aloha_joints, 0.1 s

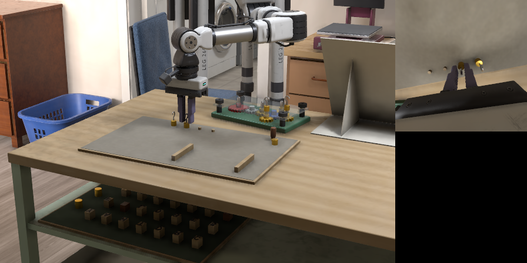R joints 2 94 92 83 -94 -89 -38, 660 -407 37, 0 0 -100, -74 -67 0, 16. Torso joints 619. Base. Camera 2339 -992 604, -89 33 -32, 35 94 -1
[0.043, 1.643, 1.598, 1.451, -1.649, -1.553, -0.656, 0.15, 0.619, 0.000, 0.000, 0.000]

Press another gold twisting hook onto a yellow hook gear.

[0.042, 1.643, 1.597, 1.451, -1.648, -1.553, -0.656, 0.00, 0.619, 0.000, 0.000, 0.000]
